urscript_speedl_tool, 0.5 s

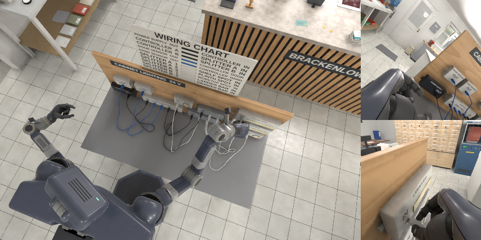R 324 1112 352, 22 81 54, 96 -9 -25, 1, tips 17 36 124, 17 58 125, 7 45 63, -10 43 56, -22 42 50. L -633 1221 454, 99 15 1, 1 0 -100, 19, tips 15 -23 124, 15 -71 125, 6 -43 74, -10 -40 66, -21 -39 60. Base. Camera 1402, 0 95 31, 100 0 0

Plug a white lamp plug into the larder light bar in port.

speedl(in_tool([-0.010, -0.005, -0.006, 0.03, 0.01, -0.03]), a=5) # right
rq_move(255) # right
set_thumb([0.000, 0.007, -0.005]) # right
set_index([0.000, -0.008, -0.006]) # right
set_middle([0.000, 0.000, 0.000]) # right
set_ring([0.000, 0.000, 0.000]) # right
set_little([0.000, 0.000, 0.000]) # right
speedl(in_tool([0.000, -0.001, 0.001, 0.00, 0.00, 0.00]), a=5) # left
rq_move(206) # left
set_thumb([0.000, 0.000, 0.000]) # left
set_index([0.000, 0.000, 0.000]) # left
set_middle([0.000, 0.000, 0.000]) # left
set_ring([0.000, 0.000, 0.000]) # left
set_little([0.000, 0.000, 0.000]) # left
set_base([0.000, 0.000, 0.000])
